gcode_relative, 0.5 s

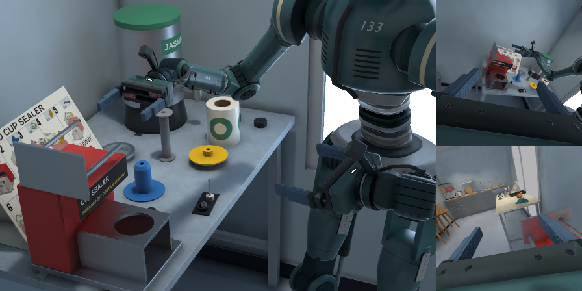R 551 -256 420, 91 40 -7, 40 -91 -1, 109. L 498 270 488, 18 -97 -14, -96 -21 19, 110. Base. Camera 1223 1045 1114, -51 -72 -48, -80 59 -3

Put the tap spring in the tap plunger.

T1 G91 G1 X-43.7 Y-3.2 Z-18.0 A20.5 B-11.2 C-3.9 S41.8
